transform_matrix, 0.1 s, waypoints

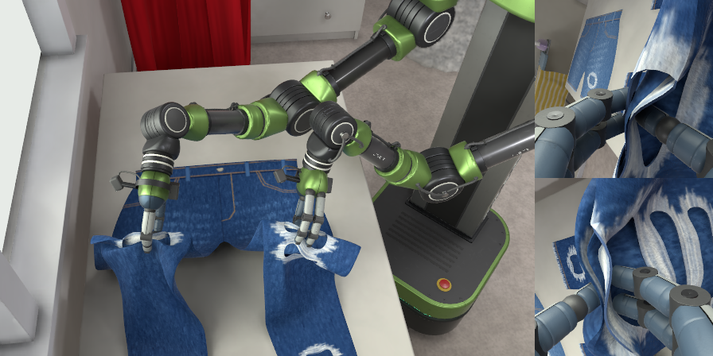R 879 -349 222, 46 19 -87, -69 -54 -48, 2, tips 0 -21 143, 12 -2 145, -12 -2 143. L 679 -116 221, 79 44 -43, -19 -50 -85, 1, tips 0 17 142, 12 1 145, -12 -2 146. Camera 1205 180 1197, -49 -36 -79, -62 78 2
right matrix: 0.562 -0.686 0.462 0.879 -0.818 -0.544 0.188 -0.349 0.122 -0.483 -0.867 0.222; gripper: 0.002; thumb: 0.000 -0.021 0.143; index: 0.012 -0.002 0.145; middle: -0.012 -0.002 0.143
left matrix: 0.586 -0.188 0.788 0.679 -0.749 -0.497 0.438 -0.116 0.309 -0.847 -0.433 0.221; gripper: 0.001; thumb: 0.000 0.017 0.142; index: 0.012 0.001 0.145; middle: -0.012 -0.002 0.146

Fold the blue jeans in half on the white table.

right matrix: 0.555 -0.536 0.636 0.933 -0.806 -0.536 0.251 -0.310 0.206 -0.652 -0.729 0.272; gripper: 0.000; thumb: 0.000 0.005 0.131; index: 0.012 -0.023 0.131; middle: -0.012 -0.019 0.133
left matrix: 0.561 -0.122 0.819 0.746 -0.794 -0.361 0.490 -0.054 0.235 -0.925 -0.299 0.270; gripper: 0.000; thumb: 0.000 -0.008 0.130; index: 0.012 0.021 0.132; middle: -0.012 0.021 0.132
